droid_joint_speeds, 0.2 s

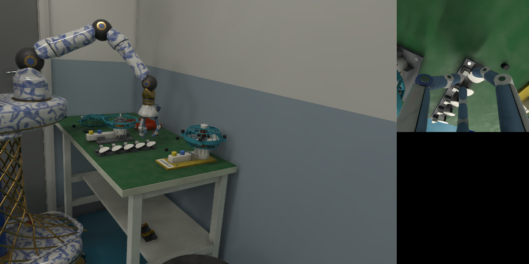R joints 26 57 -28 90 36 42 40, 423 -365 64, 0 0 -100, -36 -93 0, 33, tips 0 -14 139, 25 15 147, -26 15 147. Torso joints 570. Base. Camera -667 -1376 509, 81 53 -27, 57 -82 9

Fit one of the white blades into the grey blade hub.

[0.00, 0.00, 0.00, 0.00, 0.00, 0.00, 0.00, 0.86, 0.000, 0.028, -0.015, -0.006, -0.002, 0.000, 0.013, -0.007, -0.005, 0.000, 0.000, 0.000, 0.00]
